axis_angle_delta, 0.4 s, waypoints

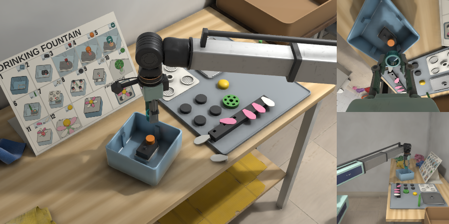R 766 -593 156, -1 0 -100, -42 -91 0, 34. Base. Camera 1320 125 1109, -45 -52 -72, -76 65 0

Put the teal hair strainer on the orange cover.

position: 1.1 0.3 -6.9; rotation: 0.36 -0.57 0.74 0.7; gripper: 2.4
base: 0.0 0.0 0.0
